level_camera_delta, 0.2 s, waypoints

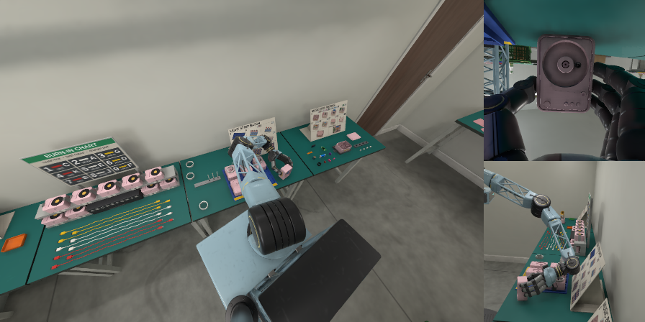R 336 1058 716, 57 37 -74, 79 1 61, 76, tips 0 -50 175, 30 49 178, 0 49 178, -30 49 178. Camera 1935, 0 80 60, 100 0 0

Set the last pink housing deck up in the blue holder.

R493488497509502507485t500522497i500486499m500487499r500487499
